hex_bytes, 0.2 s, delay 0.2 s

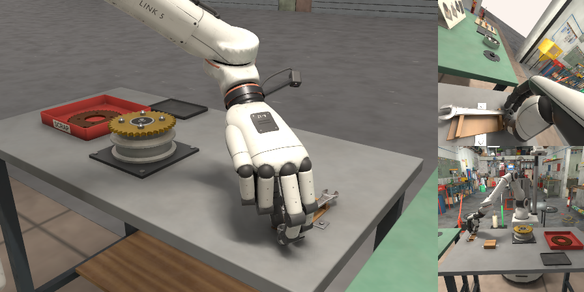R 97 382 584, 6 99 -8, 32 -10 -94, 23, tips 20 49 174, 36 91 178, 8 95 179, -14 60 81, -31 58 73. Base. Camera 409, -1 39 92, 100 1 0

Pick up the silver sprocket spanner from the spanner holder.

7FA81478E82C804774C128087DB8088008008008027F07F88017F385F7F680D840800800800
